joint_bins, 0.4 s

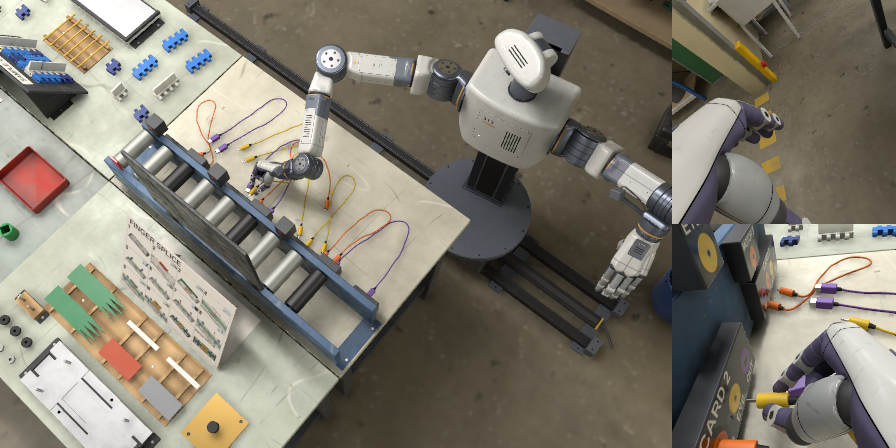R joints 103 70 -119 93 -142 81 -19, 592 -594 55, 64 -25 -73, -36 -93 0, 4, tips 16 32 125, 16 57 126, 7 45 63, -10 43 56, -22 42 51. L joints 129 66 -72 92 91 -110 26, 451 399 417, 0 0 -100, -100 0 0, 96, tips 15 12 123, 21 -106 124, 4 -106 125, -13 -107 122, -28 -104 102. Torso joints 576. Base. Camera 1171 133 1880, -31 -22 -93, -52 85 -3

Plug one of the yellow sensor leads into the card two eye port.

127 126 128 125 129 128 128 0 128 126 128 128 130 129 128 128 128 128 128 128 128 128 128 128 128 128 128 128 128 128 255 128 128 128 128 128 128 128 128 128 128 128 128 128 128 128 128 128 128 128
